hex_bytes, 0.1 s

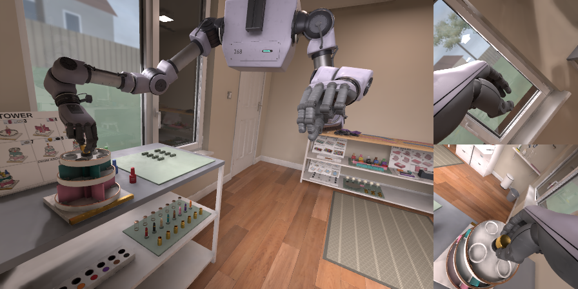R -410 196 630, -1 100 -1, 85 0 -52, 27, tips 15 25 125, 22 66 126, 5 67 126, -11 40 66, -27 38 60. L 187 55 388, -33 82 -47, 69 54 48, 15, tips 15 -32 124, 22 -62 125, 5 -62 125, -11 -40 66, -27 -38 60. Base. Camera 390, 2 24 97, 100 -8 0

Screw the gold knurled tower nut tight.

8008008008058087F3E3E80182E7EA8077E57F28008007ED800800800800800800800800800800800800D6B800800800800800800800800800800800800800800800800800800
